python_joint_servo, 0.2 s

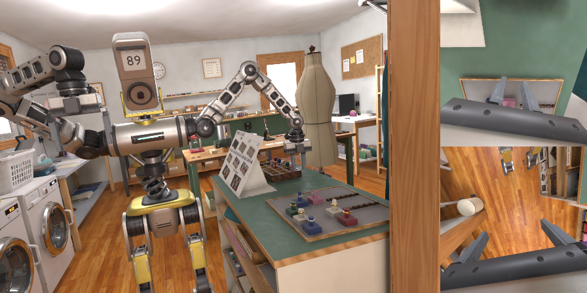R joints 138 35 -105 97 -50 100 -120, 378 -142 385, 0 0 -100, 0 100 0, 110. L joints 4 136 -83 103 -16 35 94, 89 617 116, 0 1 -100, 24 97 1, 30. Torso joints 475. Base. Camera 1098 59 447, -96 20 -17, 23 97 -12
right.servo_j([2.405, 0.617, -1.826, 1.698, -0.878, 1.738, -2.090])
right.gripper.move(0.110)
left.servo_j([0.071, 2.377, -1.448, 1.796, -0.276, 0.603, 1.644])
left.gripper.move(0.030)
torso.move(0.475)
base.move(0.000, 0.000, 0.000)

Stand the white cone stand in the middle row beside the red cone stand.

left.servo_j([-0.061, 2.371, -1.265, 1.781, -0.265, 0.609, 1.816])
